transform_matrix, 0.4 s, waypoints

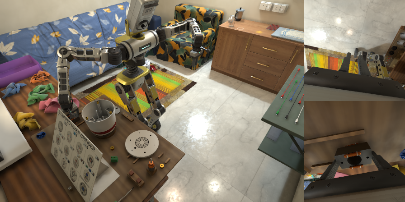R -40 -603 52, -26 -1 -97, 5 -100 0, 94. L 342 303 209, 0 0 -100, 0 -100 0, 23. Base. Camera 951 -806 927, -53 53 -67, 73 68 -3
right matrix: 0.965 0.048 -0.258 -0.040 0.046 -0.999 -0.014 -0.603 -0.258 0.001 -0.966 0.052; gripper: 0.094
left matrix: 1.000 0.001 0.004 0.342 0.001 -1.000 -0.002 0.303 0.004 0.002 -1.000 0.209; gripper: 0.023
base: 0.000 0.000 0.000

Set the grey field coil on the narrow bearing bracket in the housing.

right matrix: 0.966 0.047 -0.255 -0.040 0.044 -0.999 -0.014 -0.603 -0.256 0.002 -0.967 0.058; gripper: 0.083
left matrix: 1.000 0.001 0.001 0.342 0.001 -1.000 -0.001 0.304 0.001 0.001 -1.000 0.209
base: 0.001 0.000 0.000
